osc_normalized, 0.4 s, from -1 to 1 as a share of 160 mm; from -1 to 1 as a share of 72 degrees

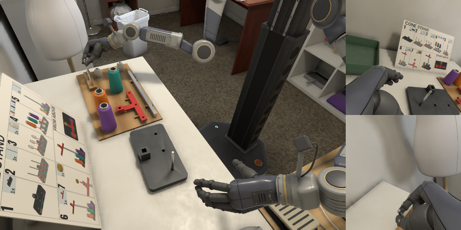R 615 -425 114, 78 18 -60, 23 -97 0, 0, tips 15 37 124, 16 54 125, 6 44 63, -10 42 56, -22 41 51. L 573 298 170, -9 -82 -57, -99 11 0, 96, tips 15 12 123, 21 -106 124, 4 -106 125, -13 -107 122, -28 -104 102. Base. Camera 843 442 663, -44 -53 -72, -79 61 3

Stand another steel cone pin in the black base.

[0.001, 0.001, -0.051, 0.000, 0.000, 0.000, 1.00, 0.000, 0.000, 0.000, 0.000, 0.000, 0.000, 0.000, 0.000, 0.000, 0.000, 0.000, 0.000, 0.000, 0.000, 0.000, 0.000, 0.000, 0.000, 0.000, 0.000, 0.000, -1.00, 0.000, 0.000, 0.000, 0.000, 0.000, 0.000, 0.000, 0.000, 0.000, 0.000, 0.000, 0.000, 0.000, 0.000, 0.000, 0.000, 0.000, 0.000]
